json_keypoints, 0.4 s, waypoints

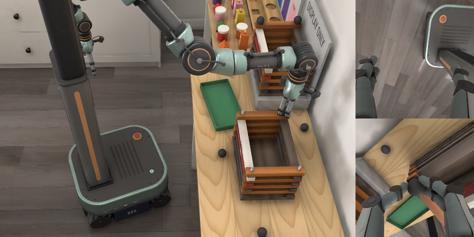R 528 -499 978, 0 0 -100, -79 -62 0, 19, tips 0 -19 145, 12 15 146, -12 19 147. L 0 300 678, 0 0 -100, 0 -100 0, 126, tips 0 75 145, 12 -74 147, -12 -74 147. Base. Camera -159 -1225 2044, 24 59 -77, 93 -36 1
{"right": {"points": [528.0, -499.5, 1098.4, 543.1, -487.1, 978.3, 512.3, -511.4, 978.4], "thumb": [0.0, -19.3, 144.9], "index": [11.5, 15.0, 145.8], "middle": [-11.5, 19.0, 146.8]}, "left": {"points": [0.7, 299.4, 797.5, 0.4, 226.7, 677.4, 0.4, 372.8, 677.7], "thumb": [0.0, 75.1, 145.4], "index": [11.5, -74.1, 146.5], "middle": [-11.5, -74.1, 146.5]}, "base": [0.0, 0.0, 0.000]}

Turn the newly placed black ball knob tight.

{"right": {"points": [527.7, -497.8, 1098.1, 547.4, -482.5, 978.0, 507.5, -513.8, 978.2], "thumb": [0.0, -25.8, 145.1], "index": [11.5, 23.2, 146.0], "middle": [-11.5, 25.3, 146.9]}, "left": {"points": [0.0, 299.6, 797.5, -0.1, 226.6, 677.5, -0.1, 372.7, 677.6]}, "base": [0.0, 0.4, 0.000]}
